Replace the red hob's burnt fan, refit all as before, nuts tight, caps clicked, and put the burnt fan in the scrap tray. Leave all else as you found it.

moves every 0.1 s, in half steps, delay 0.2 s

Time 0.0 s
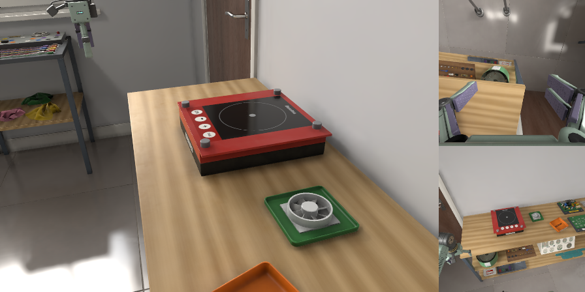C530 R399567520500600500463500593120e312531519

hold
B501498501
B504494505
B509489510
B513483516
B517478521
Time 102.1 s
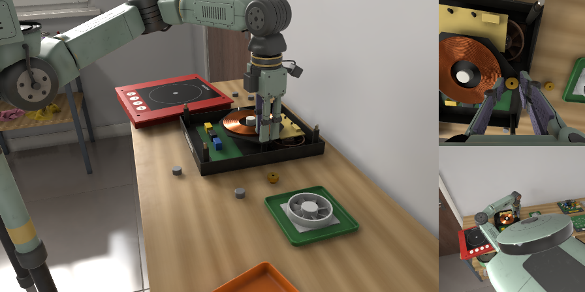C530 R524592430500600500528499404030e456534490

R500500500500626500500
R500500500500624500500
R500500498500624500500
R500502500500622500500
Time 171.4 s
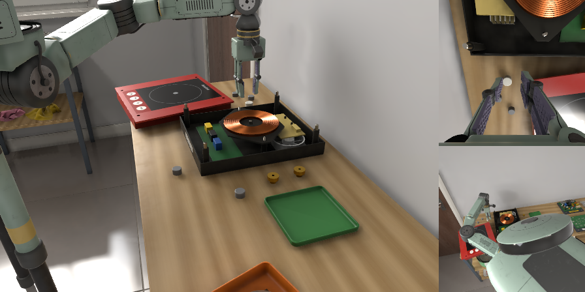C530 R520594501500600499404500472035e430540509

hold
hold
hold
hold
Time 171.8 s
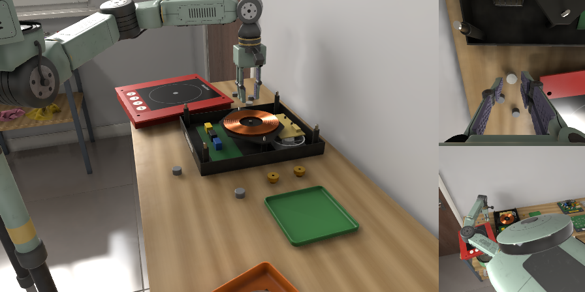C530 R521599504500600500404500472035e431543509

R502510498
R502522496500500500497
R500524496
R500514500
R500506502
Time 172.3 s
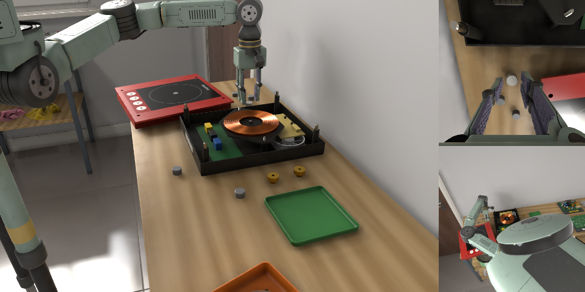C530 R521600504500600500404500472035e431543509

hold
hold
R500500500500500500480
hold
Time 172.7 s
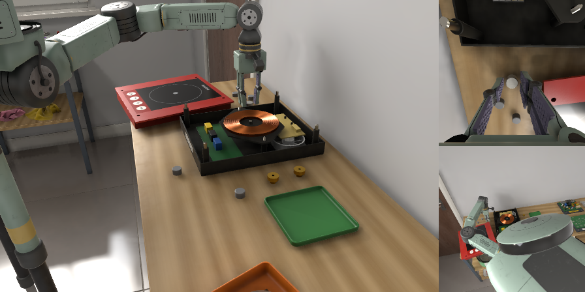C530 R521603504500600500404500472032e431544509

hold
hold
hold
hold
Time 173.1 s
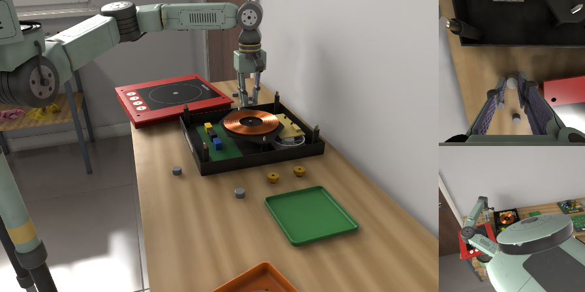C530 R521603504500600500404500472022e431544509

hold
hold
hold
hold
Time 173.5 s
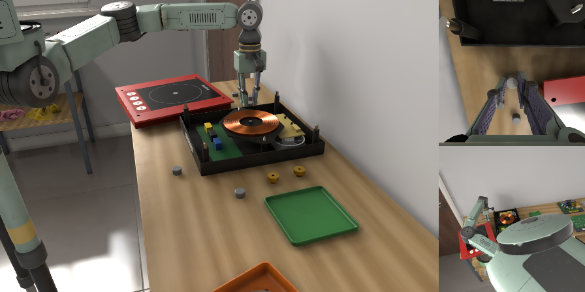C530 R521603504500600500404500472022e431544509

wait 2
R500490498
R500472494
R499454478
R497442452
R496442428
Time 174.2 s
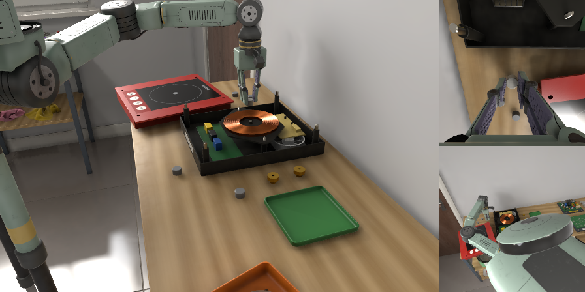C530 R521600503500600500404500472022e431543509

R495452414
R495466408
R495474404
R495482402
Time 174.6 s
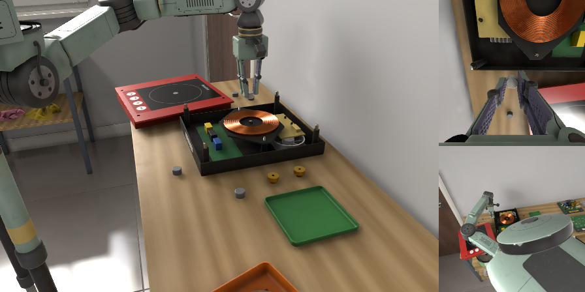C530 R520589488500600501404501472022e432537507

R495488404
R497494400
R495498402
R496508422
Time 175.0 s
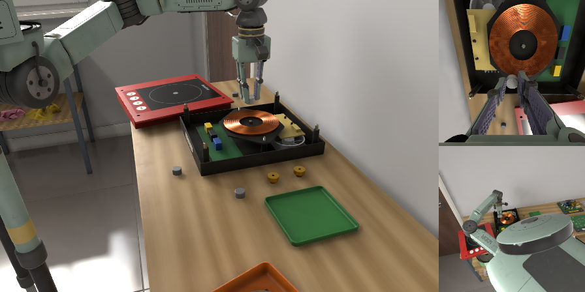C530 R519585467500600501404500472022e436533504

R498520446
R499522474
R498514488498500500500
hold
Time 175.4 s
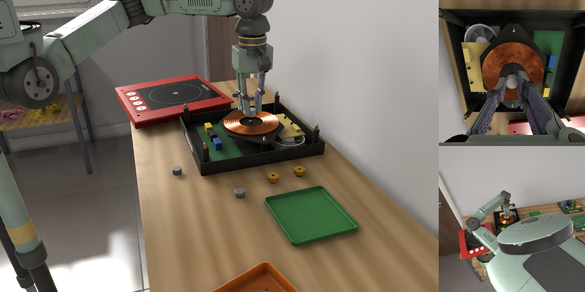C530 R518588452500600501404500472022e442532500

hold
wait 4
R500500502
R502502504
R502504504
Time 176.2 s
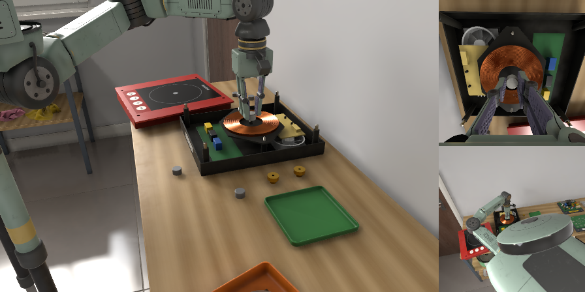C530 R518588452500600500404500472022e442533501

R500508502
R500510500
R500510500
R500510498
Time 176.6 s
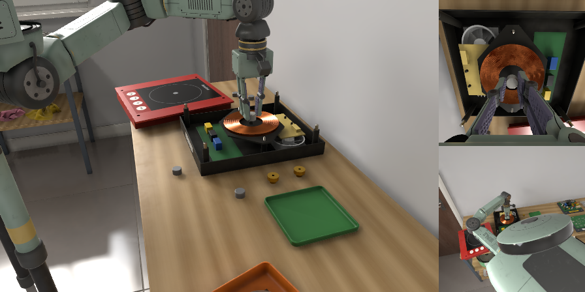C530 R519589452500600500404500472022e442533501

R500514500
R500516500
R500510500
R500512500
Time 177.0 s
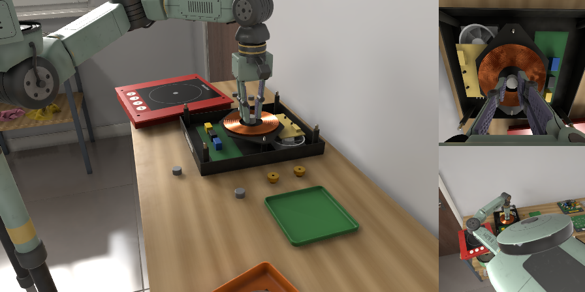C530 R518592452500600500404500472022e442534501

R500516500
R500520500
R502524500
R502528500
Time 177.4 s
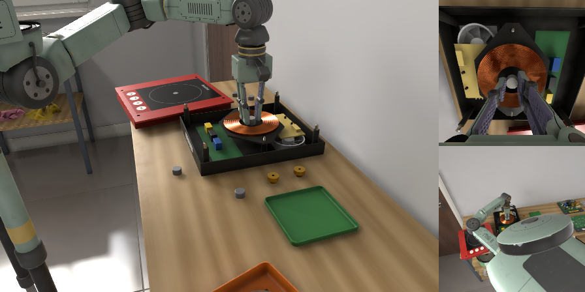C530 R518592452500600500404500472022e442534501

R502502500
hold
hold
hold
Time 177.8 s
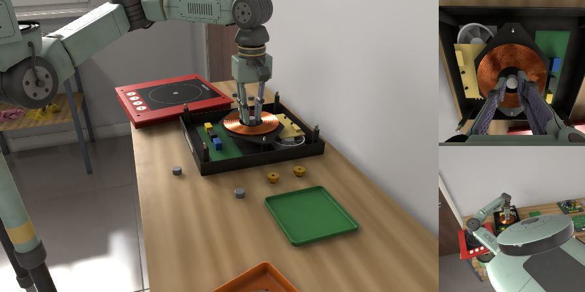C530 R518592452500600500404500472022e443534501

hold
hold
R500500500
hold
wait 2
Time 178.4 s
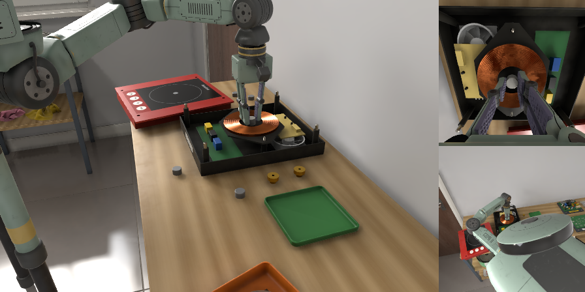C530 R518592452500600500404500472022e442534501

R500500500500500500510
hold
hold
hold
R502498500500496500503
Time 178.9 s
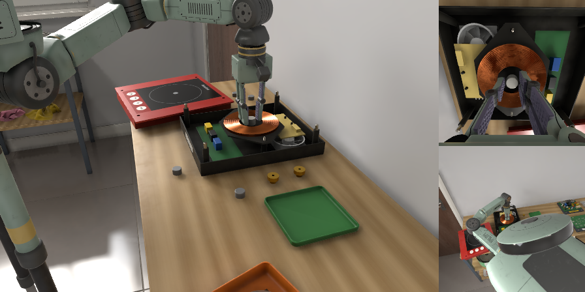C530 R518592452500600500404500472031e442534501

R502478496500480500500
R506460488500458500500
R523462455500436500500
R542480421500422500500
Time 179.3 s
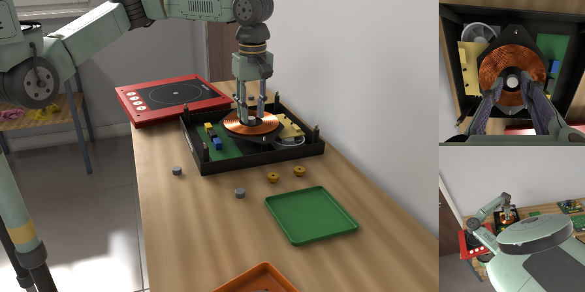C530 R519589452500600500407500463035e442533501

R553498404500416500500
R555506398500412500500
R553514400500414500500e574512428
R553522400500414500500e572526428
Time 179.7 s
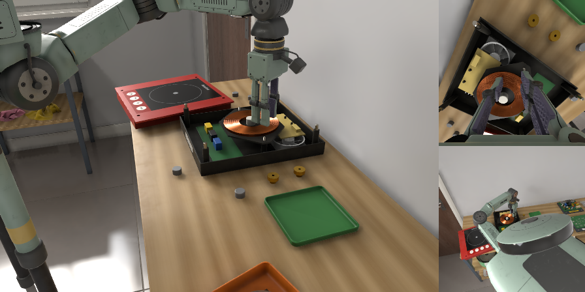C530 R527586436500600500441500419035e452527491

R549540405500412500500e564528430
R542552419500416498500
R530556443500426498500
R519548467500444498500
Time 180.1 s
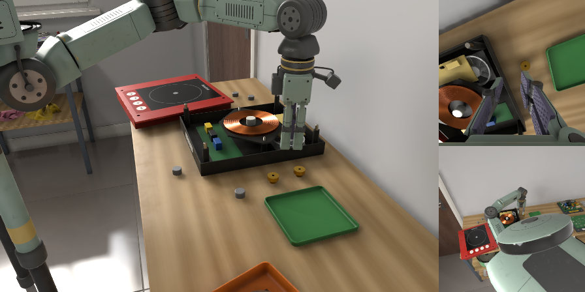C530 R538592416499600500499500400035e467530475

R510528486500468498500
R502510496500488498500
hold
hold
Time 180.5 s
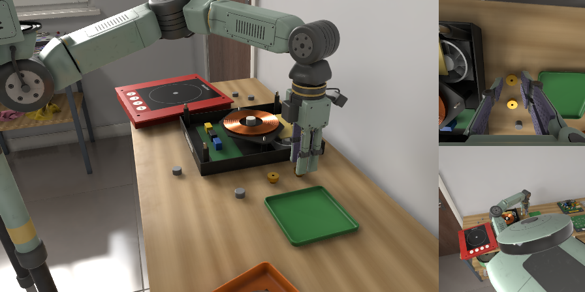C530 R542600409500600500532500405035e473533467

hold
hold
R500510500
R500522500
R500522500
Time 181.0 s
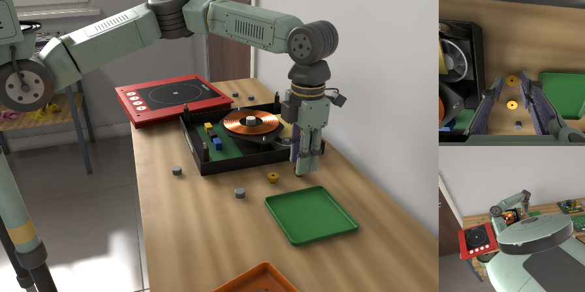C530 R541600409500600500533500406035e473533468

R498516500498500500480
hold
R500502502500500500500
hold
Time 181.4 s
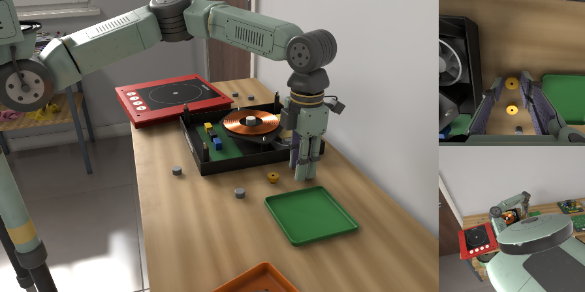C530 R541604409500600500533500406032e473535468

hold
hold
hold
R500500500500500500490
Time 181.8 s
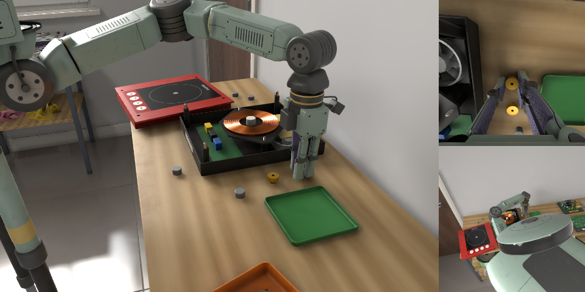C530 R541604409500600500533500406022e473535468

hold
hold
hold
hold
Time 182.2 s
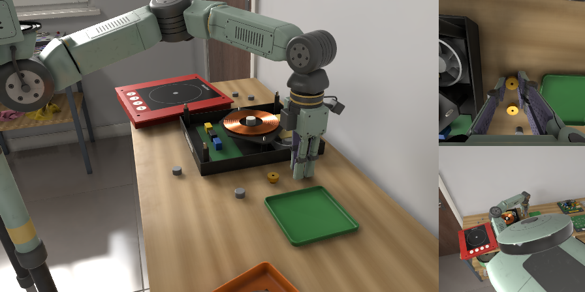C530 R541604409500600500533500406022e473535468

R500496500500496500500
R496476504500478500500
R490454514500454500500
R473438535500430500500
R454436557500414500500e452466555
R442446572500406502500e446494574
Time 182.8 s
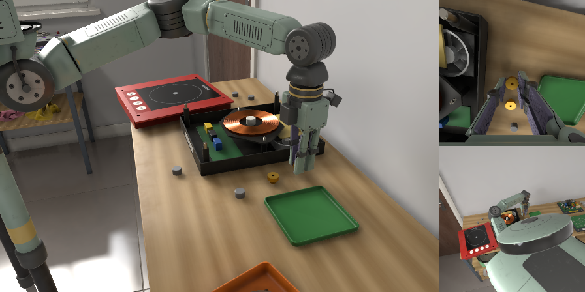C530 R540599410500600500548500412022e472532469

R438464578500404502500e442502576
R450490565500404502500e450500559
R465506545500406502500e465510543
R481510523500404502500e481506521
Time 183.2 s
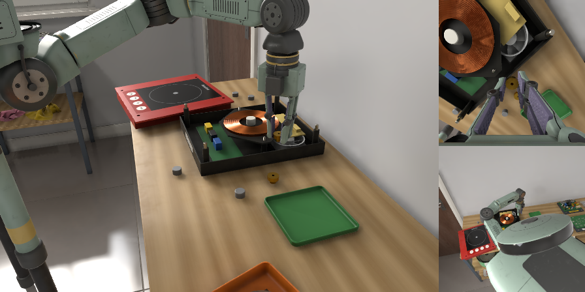C530 R529588424501600500591499459022e460528483

R494506508500408502500
R498502500500420502500
R500500500500438500500
R500500500500466500500
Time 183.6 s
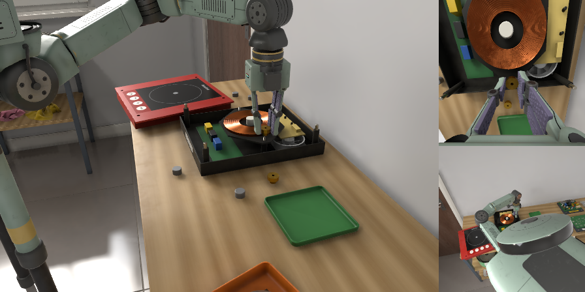C530 R525589430500600500597500525022e455528488

R500500500500488500500
hold
hold
hold
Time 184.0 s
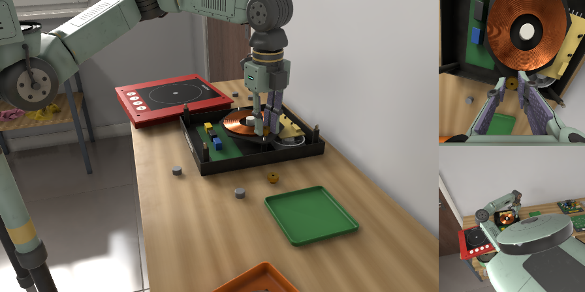C530 R525589430500600500585500553022e455525487

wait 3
R498500500
R498504500
R500506500
R500508500
R500508500
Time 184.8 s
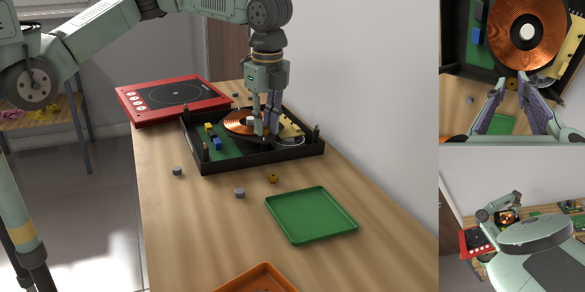C530 R524590430500600500585500552022e455525488

R500510500
R500510500
R500506500
R500502500
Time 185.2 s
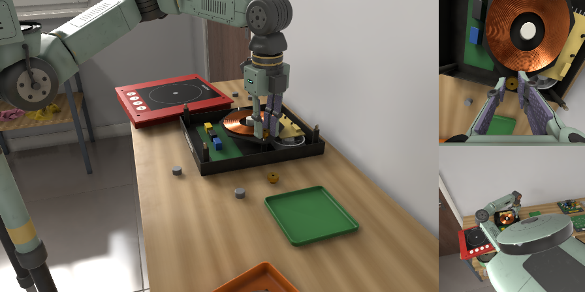C530 R524591430500600500585500552022e455526488

hold
hold
R500502500500548500500
R500502500500598500500
R500502500500622500500
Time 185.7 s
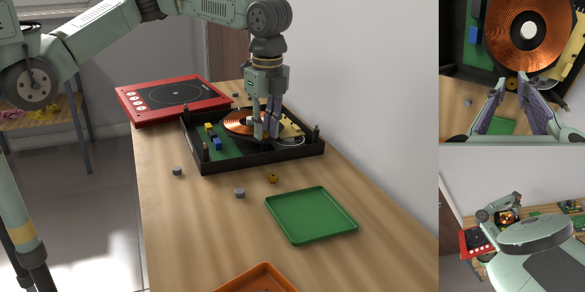C530 R524592430500600500585500552022e455526488

R500502500500624500500
R500502500498626500500
R500502500498626500500e506534508
R500502500500624500500
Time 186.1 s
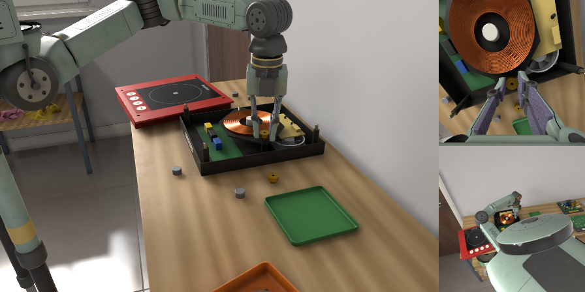C530 R524592430500600500598500478022e456531489

R500502500500626500500
R500502500500626500500
R500502500498626500500
R500500500498626500500
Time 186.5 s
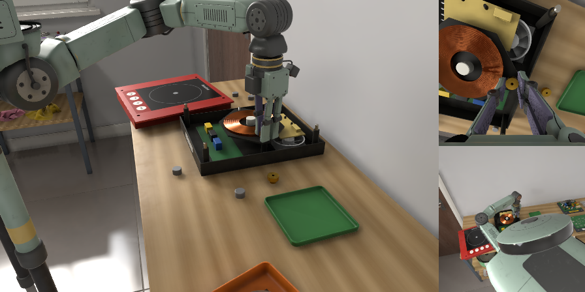C530 R524592430500600500545500411022e457537490

R500500500500626500500
R500500500500626500500
R498500500498622500500e504526502
R498500500500622500500
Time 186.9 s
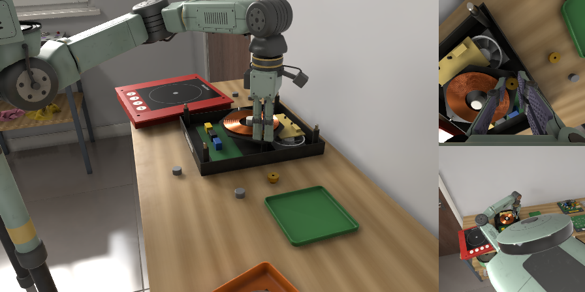C530 R524592430500600500456500410022e458541491

R498500500500624500500
R498500500500622500500
R498500500500626500500
R498500500500626500500
